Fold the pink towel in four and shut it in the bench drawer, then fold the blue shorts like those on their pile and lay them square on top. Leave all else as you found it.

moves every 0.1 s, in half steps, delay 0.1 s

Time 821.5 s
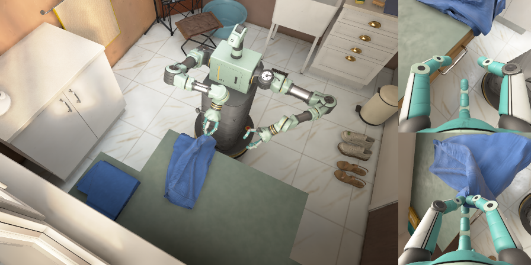C561 R513803417470577444545563563002t500493647i507507648m492506649e467754480 L575829414425565484451462578057t500536646i532482647m469482646e681787455

R531460472489526480500m538477463
R530462470489526480500
R530462470490524482500
R530464473492522484500
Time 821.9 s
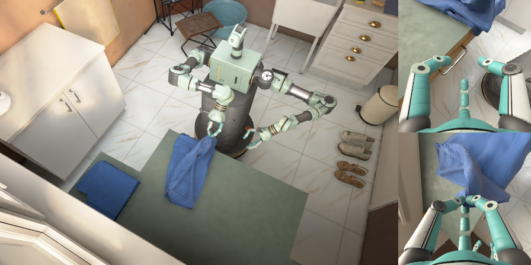C561 R517798412470578445558561554002t500493647i507507648m492506649e472753478 L575829414425565484451462578057t500536646i532482647m469482646e681787455

R528466474492522484500
R527470476493520485500
R525472477493518485500
R522474479494516487500
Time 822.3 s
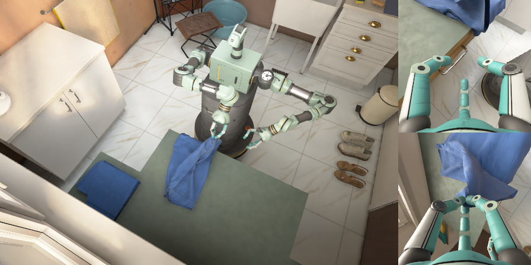C561 R522793407470578445571557542002t500493647i507507648m492506649e480752475 L575829414425565484451462578057t500536646i532482647m469482646e681787455

R519478482494514489500
R512484490496510493500
R507490496496506495500
R501494502
